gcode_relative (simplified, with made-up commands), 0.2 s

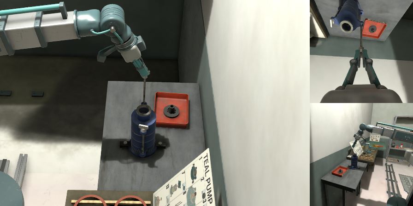R 752 53 290, 41 6 -91, -18 98 -1, 5. Base. Camera 745 -977 1252, 3 68 -73, 100 0 4

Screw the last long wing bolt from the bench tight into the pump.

G91 G1 X-1.3 Y0.3 Z-3.6 A0.7 B-0.2 C0.5 S0.0
